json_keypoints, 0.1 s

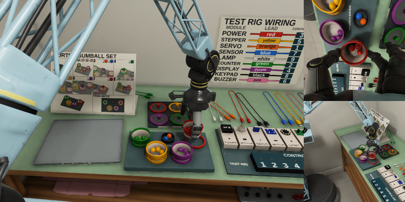R 663 -346 112, 0 1 -100, 100 7 0, 69, tips 0 -48 176, 30 95 176, 0 43 178, -30 101 174. Camera -47 -240 679, 84 7 -54, 9 -100 1
{"arm": {"points": [663.1, -346.4, 231.8, 618.3, -348.7, 112.0, 706.7, -342.5, 111.6], "thumb": [0.0, -48.5, 175.9], "index": [30.3, 95.0, 175.6], "middle": [0.0, 43.4, 178.1], "ring": [-30.3, 100.7, 174.1]}}

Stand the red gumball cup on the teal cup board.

{"arm": {"points": [667.8, -364.0, 215.6, 631.1, -366.4, 95.6, 704.7, -361.3, 95.6], "thumb": [0.0, -37.9, 174.8], "index": [30.3, 94.6, 175.8], "middle": [0.0, 26.9, 175.1], "ring": [-30.3, 98.7, 175.1]}}
